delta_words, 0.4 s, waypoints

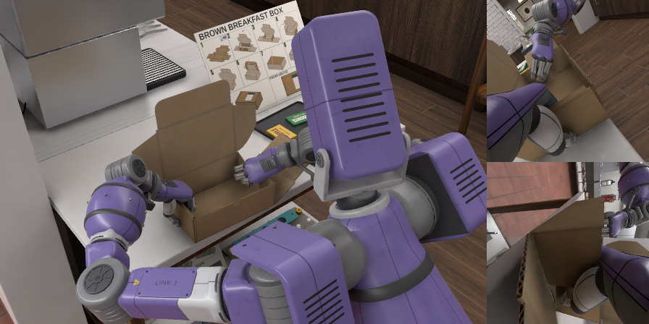R -8 896 1114, -45 65 61, -81 0 -59, 0, tips 14 41 123, 17 53 125, 4 52 125, -12 51 121. L -166 900 950, 2 100 1, -80 3 -60, 4, tips 15 -39 122, 20 -57 124, 4 -58 125, -12 -61 120. Base. Camera 1783, -1 60 80, 100 2 0

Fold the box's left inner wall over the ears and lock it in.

R right 1 down 8 away 1 tipaway 1 tipleft 1t504526487i503483492m501493496r500498499 L left 1 up 1 tipaway 5 tipright 6 close 4t504471485i501518492m501510495r500502500 B500500500
